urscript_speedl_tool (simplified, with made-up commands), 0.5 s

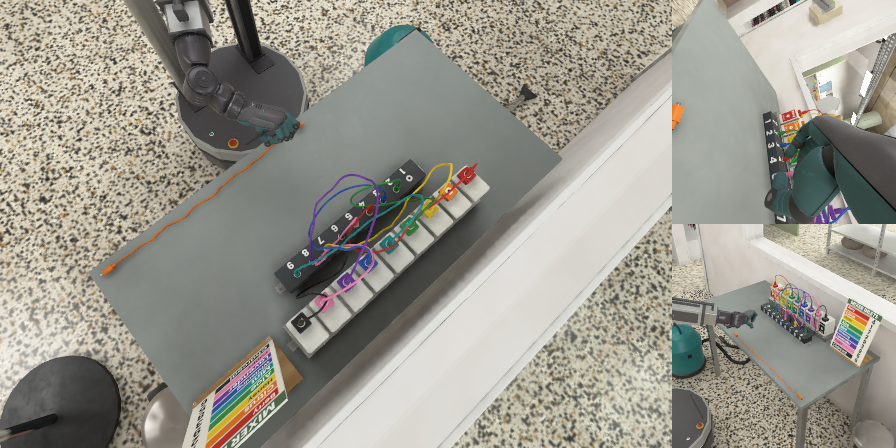R -113 821 447, 33 84 -43, 95 -30 13, 8, tips 18 29 104, 18 67 105, 6 36 87, -8 31 78, -18 33 71. Base. Camera 948, 2 96 27, 100 -2 0

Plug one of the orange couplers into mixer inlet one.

speedl(in_tool([0.111, -0.006, -0.011, 0.19, 0.75, 0.93]), a=5)
rq_move(234)
set_thumb([0.000, 0.000, 0.000])
set_index([0.000, 0.000, 0.000])
set_middle([0.000, 0.000, 0.000])
set_ring([0.000, 0.000, 0.000])
set_little([0.000, 0.000, 0.000])
set_base([0.000, 0.000, 0.000])
